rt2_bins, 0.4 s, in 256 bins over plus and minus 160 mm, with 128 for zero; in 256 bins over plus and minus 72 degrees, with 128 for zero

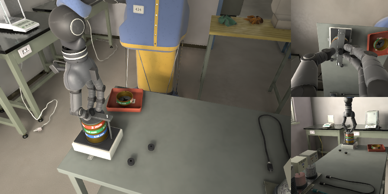R 897 -8 166, 0 0 -100, -100 6 0, 23, tips 0 -23 176, 15 22 178, -15 22 178. Base. Camera 1289 267 580, -75 -19 -63, -24 97 -1

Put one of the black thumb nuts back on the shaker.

0 128 128 133 128 128 128 217 128 128 128 128 128 128 128 128 128 128 128 128
